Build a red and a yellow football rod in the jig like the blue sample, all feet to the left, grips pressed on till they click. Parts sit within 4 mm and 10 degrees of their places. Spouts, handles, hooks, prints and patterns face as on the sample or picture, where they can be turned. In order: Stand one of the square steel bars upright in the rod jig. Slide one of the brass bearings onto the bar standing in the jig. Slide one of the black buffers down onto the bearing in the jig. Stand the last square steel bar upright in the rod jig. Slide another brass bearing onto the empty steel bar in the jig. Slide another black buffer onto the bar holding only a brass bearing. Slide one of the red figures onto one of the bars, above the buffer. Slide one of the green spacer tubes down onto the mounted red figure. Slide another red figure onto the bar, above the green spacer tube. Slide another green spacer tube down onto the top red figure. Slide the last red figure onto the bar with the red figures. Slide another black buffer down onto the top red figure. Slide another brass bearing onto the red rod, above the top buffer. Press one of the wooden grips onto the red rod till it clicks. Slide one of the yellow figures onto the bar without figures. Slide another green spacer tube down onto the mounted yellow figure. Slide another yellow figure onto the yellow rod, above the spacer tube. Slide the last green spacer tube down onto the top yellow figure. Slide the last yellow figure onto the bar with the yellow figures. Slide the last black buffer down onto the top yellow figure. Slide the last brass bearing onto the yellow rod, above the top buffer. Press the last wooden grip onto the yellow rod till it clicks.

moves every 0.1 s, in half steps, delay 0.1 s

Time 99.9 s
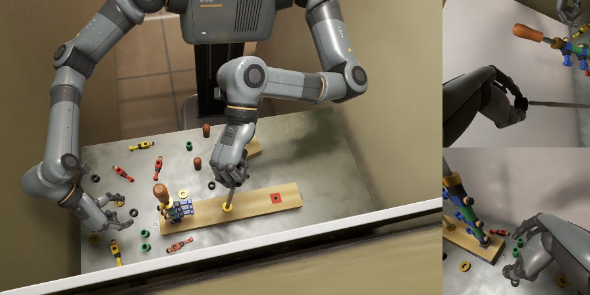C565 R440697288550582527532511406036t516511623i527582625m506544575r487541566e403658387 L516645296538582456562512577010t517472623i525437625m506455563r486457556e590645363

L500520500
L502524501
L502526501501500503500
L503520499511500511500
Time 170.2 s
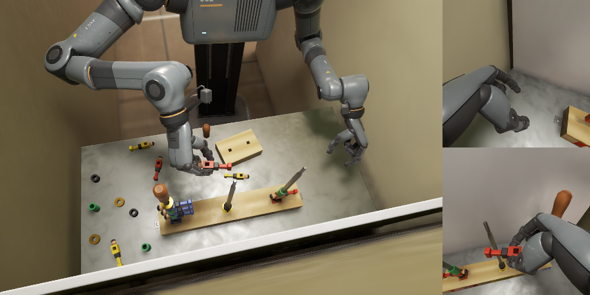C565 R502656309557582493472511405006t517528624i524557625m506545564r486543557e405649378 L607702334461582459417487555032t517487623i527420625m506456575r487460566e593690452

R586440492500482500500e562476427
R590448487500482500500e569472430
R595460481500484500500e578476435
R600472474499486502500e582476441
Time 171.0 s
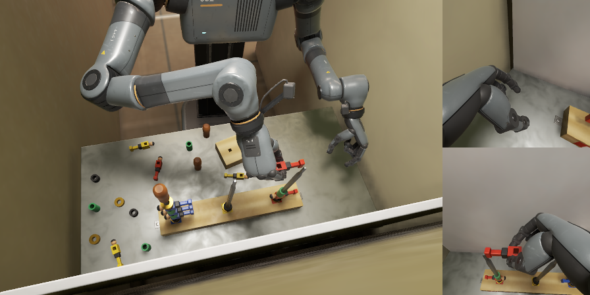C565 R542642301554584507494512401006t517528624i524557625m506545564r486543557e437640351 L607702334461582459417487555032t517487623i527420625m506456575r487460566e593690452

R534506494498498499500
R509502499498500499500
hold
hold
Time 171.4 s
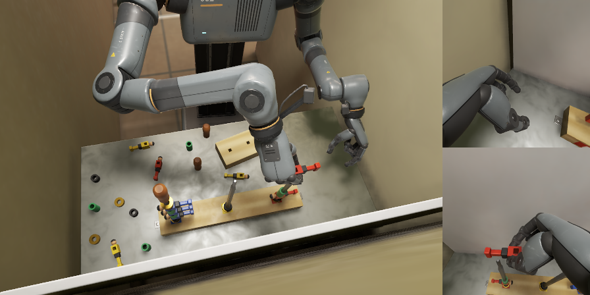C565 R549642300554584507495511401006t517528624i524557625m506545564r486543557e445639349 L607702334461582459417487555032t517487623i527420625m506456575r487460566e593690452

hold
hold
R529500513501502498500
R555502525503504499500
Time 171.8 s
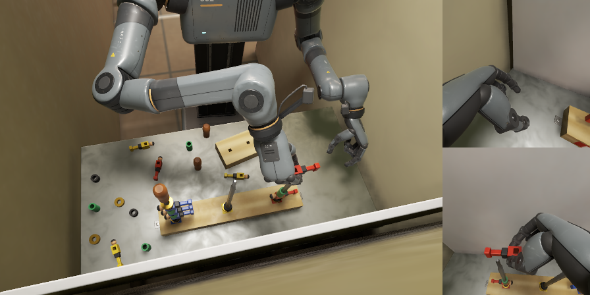C565 R549643300555583507495511401006t517528624i524557625m506545564r486543557e445639349 L607702334461582459417487555032t517487623i527420625m506456575r487460566e593690452

R551504524
R528504511
R507512503
R497518501e497504501
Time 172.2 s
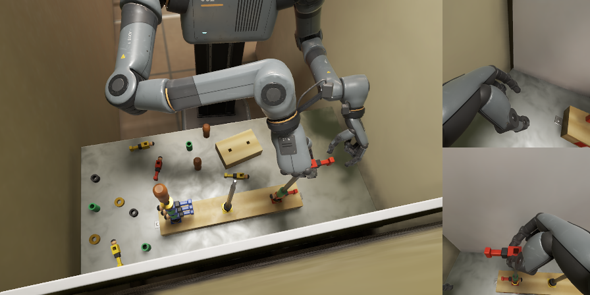C565 R558644304555583507493512401006t517528624i524557625m506545564r486543557e452639348 L607702334460582459417487555032t517487623i527420625m506456575r487460566e593690452

R497528501e492510503
R500536500e492516505
R502548501e493522508
R500556500e492526510
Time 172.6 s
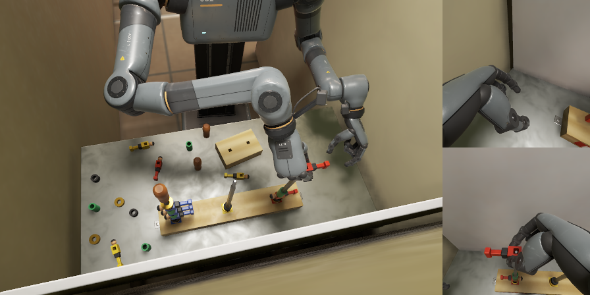C565 R558650304555583507493512401006t517528624i524557625m506545564r486543557e451641348 L607702334460582459417487555032t517487623i527420625m506456575r487460566e593690452

R499570502e491532512
R500578500e491536514
R500582500e492536516
R500582500e494536517
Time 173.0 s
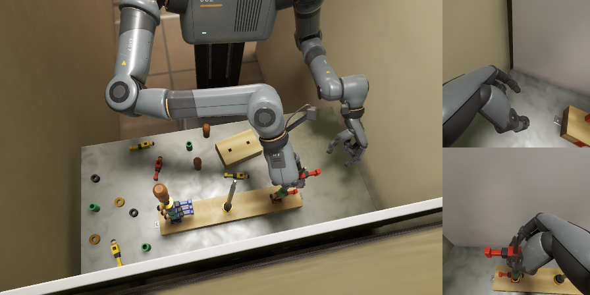C565 R558666304555583507493513401006t517528624i524557625m506545564r486543557e449648351 L607702334461582459417487555032t517487623i527420625m506456575r487460566e593690452

R498582499e494534517
R497582501e495534518
R500580500e497532518
R500578500e500532517
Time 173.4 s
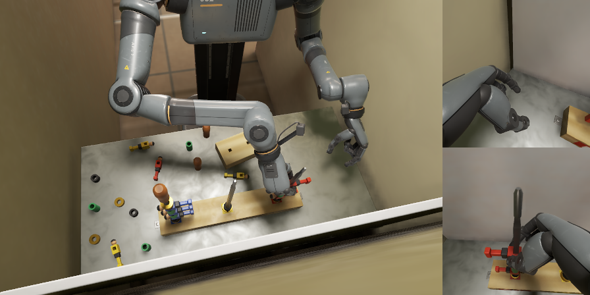C565 R558684304555583507493513401006t517528624i524557625m506545564r486543557e448655354 L607702334461582459417487555032t517487623i527420625m506456575r487460566e593690452

R500560500e501524513
R499536502
R499516502
hold
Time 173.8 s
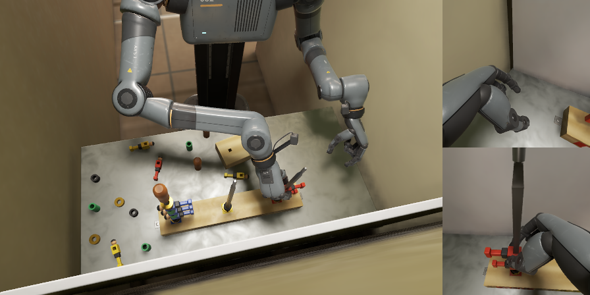C565 R558695304555583507493513401006t517528624i524557625m506545564r486543557e448660357 L607702334461582459417487555032t517487623i527420625m506456575r487460566e593690452

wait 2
R500500500t503512497i499488496
R500502500t501504499i499496499
Rt500499500i500501500
Rt500498500
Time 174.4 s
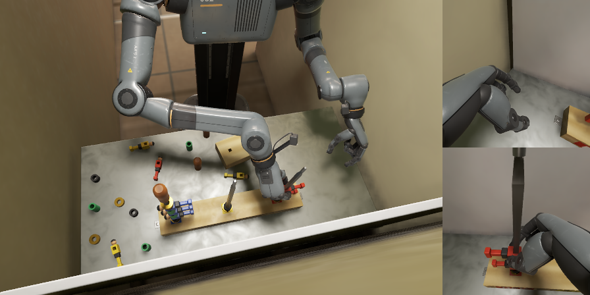C565 R558695304555583507493512401007t517528624i524558625m506545564r486543557e448661358 L607702334461582459417487555032t517487623i527420625m506456575r487460566e593690452

R498500499t500498500i500502500
R496496499t500498500i500502500
R488490498t500495500i500507500m500500502r500499501
R477482500500502500500t500490500i501513500m500499505r500499505
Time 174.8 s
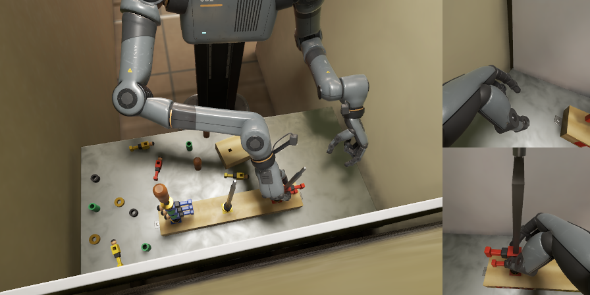C565 R558695304555583507493513401011t516526624i525560625m506545564r486543557e448660358 L607702334461582459417487555032t517487623i527420625m506456575r487460566e593690452

R454480508501508498500t500488500i501516500m500498507
R430484516501516498500t500492500m500499507r500499505
R413494527501520498500t500497500m500500506r500499505e426508532
R406504535499520497500e418508542
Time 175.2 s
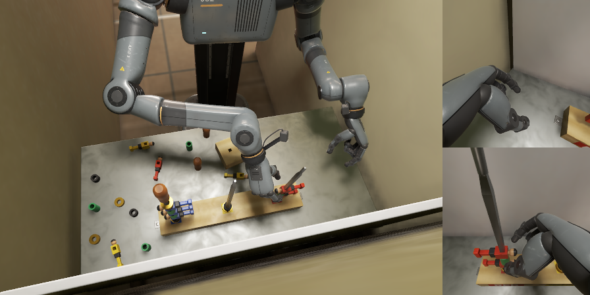C565 R548691305556583504487513402028t516515624i526576625m506543570r487542562e440661360 L607702334460582459417487555032t517487623i527420625m506456575r487460566e593690452

R404514538500518496500r500499504e416510553
R404518538500518496500m500500501r500499502e419510561
R403520536501518498500m500500501e421504566
R400522533501518498500e424496570
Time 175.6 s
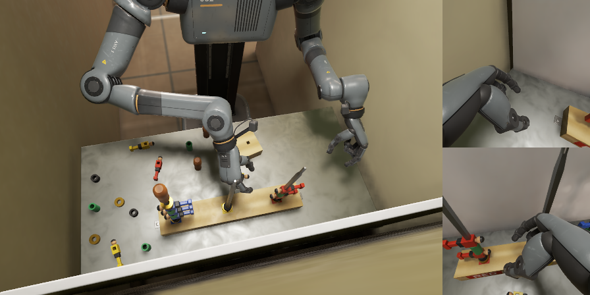C565 R528693312558581495474513404030t516514624i526577625m506544574r487540566e422663371 L607702334460582459417487555032t517487623i527420625m506456575r487460566e593690452

R400522526500518496500e425488572
R399524519500520496500e430480572
R398522510499520497500e437472570
R399520502497520497500e445466567
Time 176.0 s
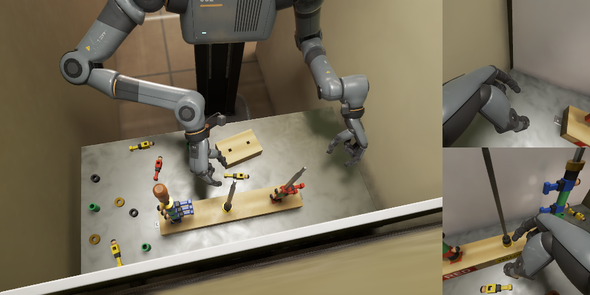C565 R506698318559579486461514409030t516514624i526577625m506544575r487540567e406661386 L607702334460582459417487555032t517487623i527420625m506456575r487460566e593690452

R400522492498520495500e454464559
R402522482500520496500e462464550
R405522468499520497500e473470537
R411524458499520497500e483478523
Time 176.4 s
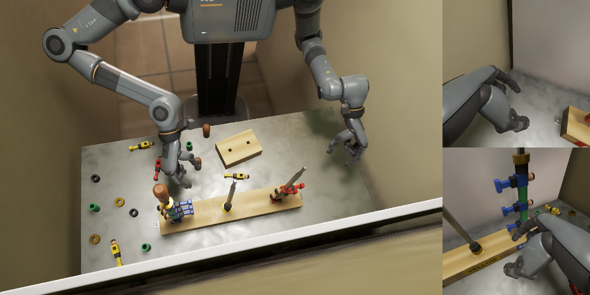C565 R484702316559577476448514416030t516514624i526577625m506544575r487540567e395653399 L607702334460582459417487555032t517487623i527420625m506456575r487460566e593690452

R417526447498518499500
R423524439498516499500
R431524429498516499500
R437524423498514499500
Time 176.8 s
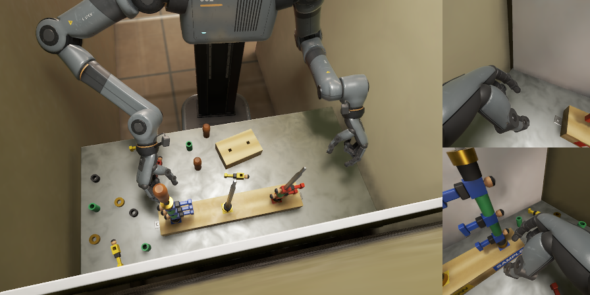C565 R466708304557576468438514423030t516514624i526577625m506544575r487540567e393650402 L607702334460582459417487555032t517487623i527420625m506456575r487460566e593690452

R443526419500514500500e517514466
R449526414499512502500
R454528412499512502500
R459532416499510502500
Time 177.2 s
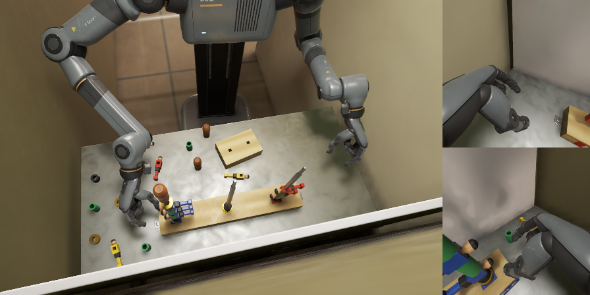C565 R454713286554576462431514429030t516515624i526577625m506544575r487540567e397654395 L607702334461582459417487555032t517487623i527420625m506456575r487460566e593690452

R471532429500508500500
R484530447500506500500
R495520473
R501508492
